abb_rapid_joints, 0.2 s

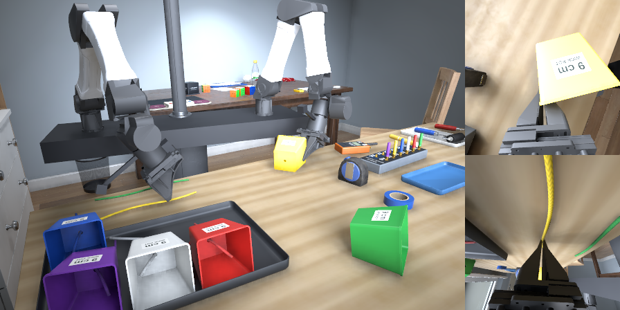R joints 19 42 100 30 57 -75, 438 -108 14, -6 56 -83, -99 -11 -1, 2. L joints -28 22 146 7 61 102, 343 316 29, 30 -39 -87, -77 -63 2, 1. Camera 1145 -143 364, -90 26 -34, 29 96 -3
T_ROB_R: MoveAbsJ [19.2,41.8,99.7,29.8,57.0,-74.8], vmax, fine, tool0;
T_ROB_R: g_MoveTo 2.2;
T_ROB_L: MoveAbsJ [-28.4,21.7,145.8,7.4,61.0,102.4], vmax, fine, tool0;
T_ROB_L: g_MoveTo 1.4;

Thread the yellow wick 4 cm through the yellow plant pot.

T_ROB_R: g_MoveTo 0.0;
T_ROB_L: g_MoveTo 0.0;
